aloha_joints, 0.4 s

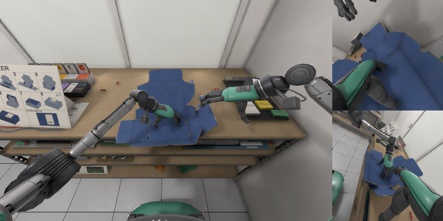R joints 26 63 -14 118 94 -74 -30, 416 -210 991, -1 9 -100, 43 90 8, 96, tips 15 -36 107, 21 129 108, 4 130 109, -13 130 105, -31 124 84. L joints 42 20 -44 86 65 -72 -44, 482 -3 836, 1 -3 -100, -13 99 -3, 96, tips 16 9 122, 21 -106 124, 4 -106 126, -12 -107 122, -28 -104 102. Torso joints 280. Base. Head 0 42. Camera 119 0 1334, 68 0 -73, 0 -100 0
[0.725, 0.351, -0.764, 1.509, 1.131, -1.265, -0.773, 1.00, 0.016, 0.009, 0.122, 0.021, -0.106, 0.124, 0.004, -0.106, 0.126, -0.012, -0.107, 0.122, -0.028, -0.104, 0.102, 0.449, 1.094, -0.249, 2.063, 1.637, -1.296, -0.517, 1.00, 0.015, -0.036, 0.107, 0.021, 0.129, 0.108, 0.004, 0.130, 0.109, -0.013, 0.130, 0.105, -0.031, 0.124, 0.084, 0.280, 0.000, 0.000, 0.000, 0.001, 0.734]

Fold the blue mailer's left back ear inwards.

[0.712, 0.423, -0.708, 1.651, 1.128, -1.305, -0.641, 1.00, 0.015, 0.012, 0.123, 0.021, -0.106, 0.124, 0.004, -0.106, 0.126, -0.012, -0.107, 0.122, -0.028, -0.105, 0.103, 0.741, 0.841, -0.486, 1.851, 1.539, -1.440, -0.656, 1.00, 0.015, -0.022, 0.118, 0.021, 0.108, 0.122, 0.004, 0.109, 0.124, -0.013, 0.110, 0.120, -0.028, 0.108, 0.099, 0.280, 0.000, 0.000, 0.000, 0.001, 0.733]
